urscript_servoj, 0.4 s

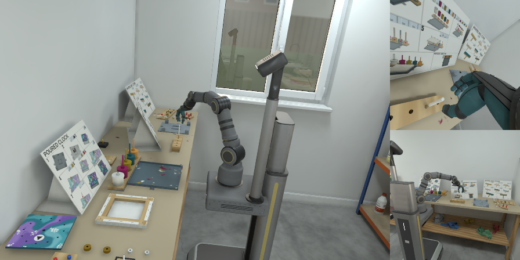R joints 33 20 -27 85 18 41 -14, 381 -420 977, 0 1 -100, 62 -78 -1, 33, tips 13 16 104, 18 62 105, 4 62 106. Torso joints 446. Base. Camera 225 1513 1625, 3 -94 -34, -99 -6 9
servoj([0.5783, 0.3499, -0.4741, 1.4864, 0.3169, 0.7179, -0.2494])
rq_move(151)
set_thumb([0.013, 0.016, 0.104])
set_index([0.018, 0.062, 0.105])
set_middle([0.004, 0.062, 0.106])
set_torso([0.446])
set_base([0.000, 0.000, 0.0000])

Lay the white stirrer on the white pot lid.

servoj([0.5586, 0.3625, -0.4679, 1.5424, 0.3131, 0.6454, -0.2409])
rq_move(163)
set_thumb([0.013, 0.018, 0.104])
set_index([0.018, 0.061, 0.105])
set_middle([0.004, 0.061, 0.105])
